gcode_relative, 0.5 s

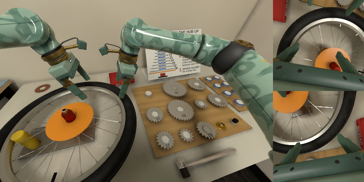R 549 -32 156, -1 33 -95, 100 0 0, 107. L 557 105 179, -1 -30 -95, -100 1 1, 109. Base. Head -14 43. Camera 205 -20 442, 71 -18 -68, -25 -97 0

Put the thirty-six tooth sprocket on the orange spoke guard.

T1 G91 G1 X57.3 Y-88.3 Z-28.2 A0.3 B-0.3 C0.1 S107.0
T2 G91 G1 X49.5 Y-85.1 Z-51.5 A0.1 B-0.4 C-0.1 S106.4
